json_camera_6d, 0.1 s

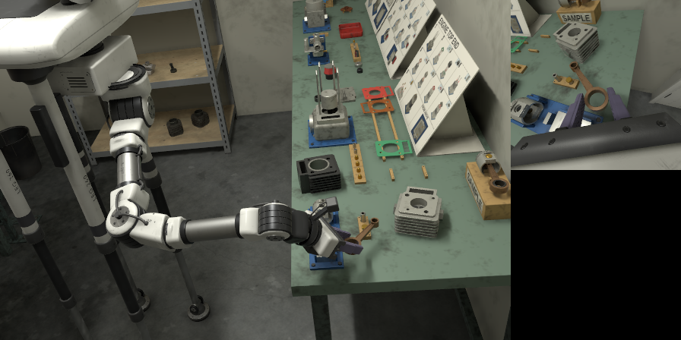R 216 165 1179, 79 26 56, 39 48 -78, 41. Base. Camera 912, -15 -81 -57
{"arm": {"position": [0.216, 0.165, 1.179], "rotation": [0.476, -0.835, -0.276, 0.392, 0.482, -0.783], "gripper": 0.041}, "base": [0.000, 0.000, 0.000]}

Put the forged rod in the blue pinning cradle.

{"arm": {"position": [0.201, 0.164, 1.183], "rotation": [0.423, -0.883, -0.202, 0.537, 0.424, -0.729], "gripper": 0.031}, "base": [0.000, 0.000, 0.000]}
